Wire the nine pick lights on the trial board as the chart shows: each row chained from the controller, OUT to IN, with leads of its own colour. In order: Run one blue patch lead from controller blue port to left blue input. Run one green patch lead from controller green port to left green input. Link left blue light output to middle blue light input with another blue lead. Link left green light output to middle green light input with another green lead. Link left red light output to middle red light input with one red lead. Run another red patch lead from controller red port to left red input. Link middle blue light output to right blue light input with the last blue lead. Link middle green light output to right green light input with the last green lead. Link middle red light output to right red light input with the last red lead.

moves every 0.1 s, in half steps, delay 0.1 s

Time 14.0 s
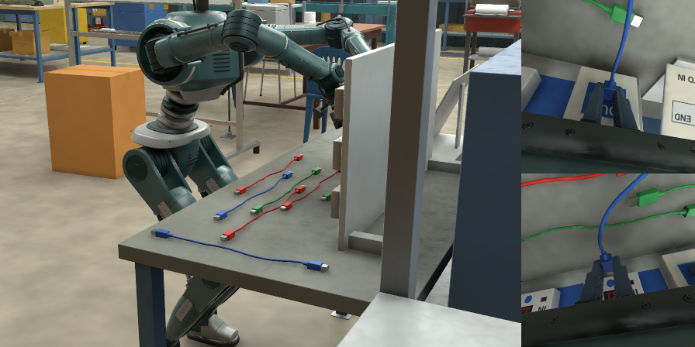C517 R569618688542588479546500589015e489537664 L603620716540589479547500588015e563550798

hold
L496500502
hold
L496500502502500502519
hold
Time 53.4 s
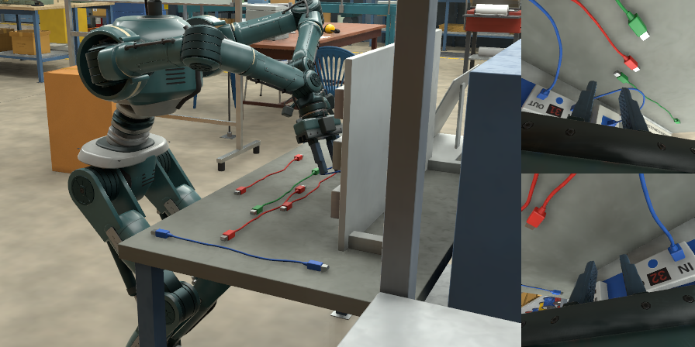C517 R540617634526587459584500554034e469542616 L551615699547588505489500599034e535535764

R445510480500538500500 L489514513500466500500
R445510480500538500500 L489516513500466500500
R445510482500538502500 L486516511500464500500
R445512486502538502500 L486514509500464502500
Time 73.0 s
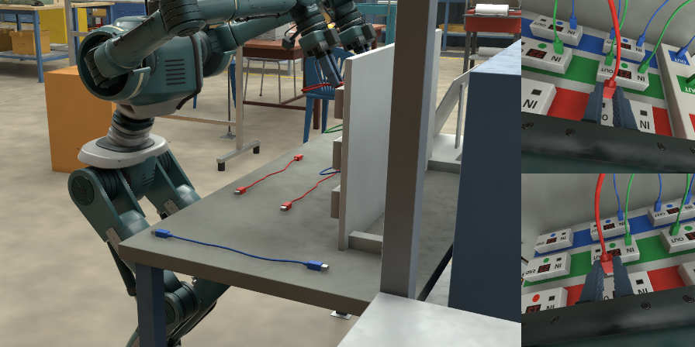C517 R545566642542588478546501589015e459523615 L571567674542588478546500589015e532527759

hold
hold
R500500500 L510500492500502502500
L519500485500502504500
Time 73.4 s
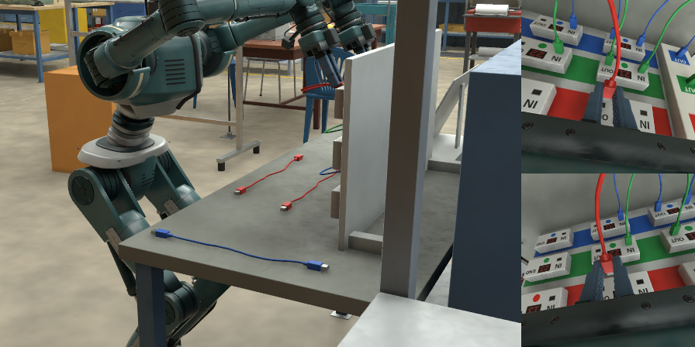C517 R545566642541588478546501589015e459523614 L572567673542588478547500589015e532527759

L521502485
L518500489500502500500
L516498491
L518500489
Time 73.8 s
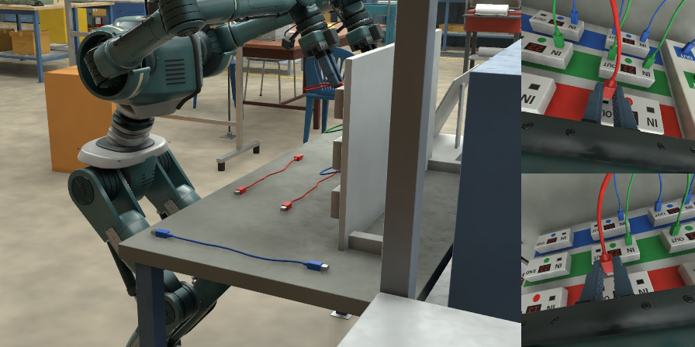C517 R545566642541588478546501589015e459523614 L575567671540589478548500588015e532528755

L520502489
L522500489
L523502487
L523502487
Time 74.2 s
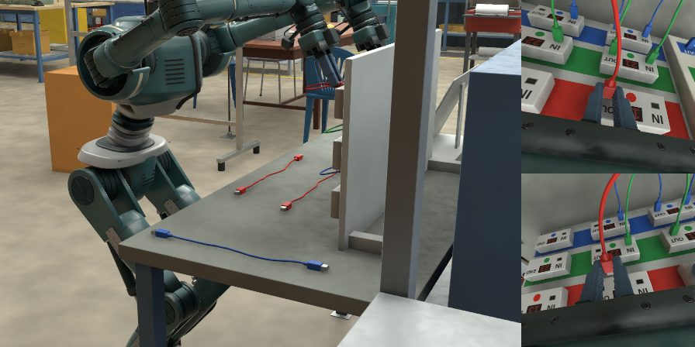C517 R545566643541588478546501589015e459523614 L578567670539589478548500588015e532529752

L520502489
L514502493
L506502498
L498502502
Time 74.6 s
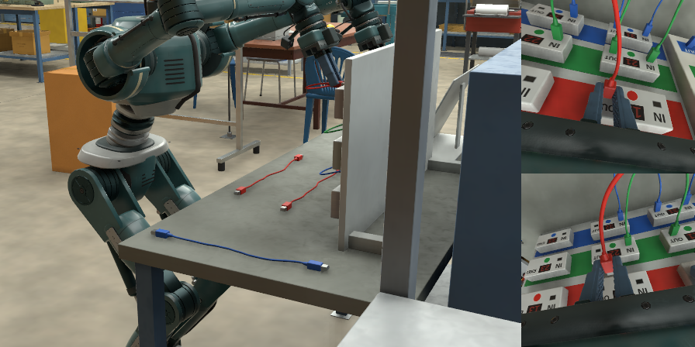C517 R544566643541588478546501589015e459523614 L579567669539589479548500588015e532529750

L496502502
hold
hold
L496500500500500502519
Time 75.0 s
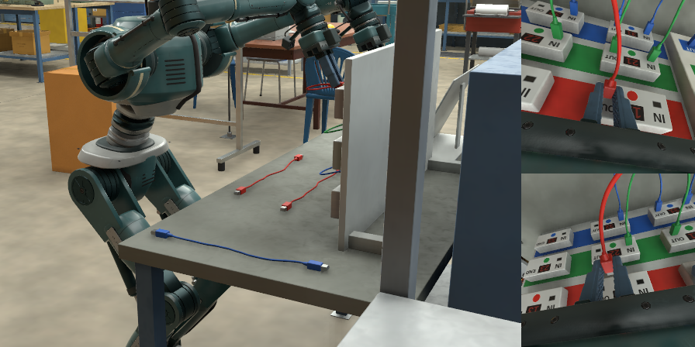C517 R545566642541588478546501589015e459523614 L579567669541588477548500588015e532529752

hold
hold
L500500502
R504500502 L498496502
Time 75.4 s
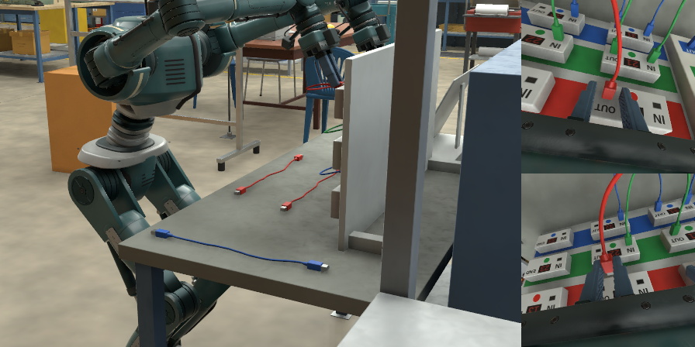C517 R545566642541588478546501589015e459523614 L579567669540589477548501588034e532529752

R519500513 L490476508
R535500527 L479456519
R543500530 L472454547e492468548
R543500524 L469464573500498498500e493472576
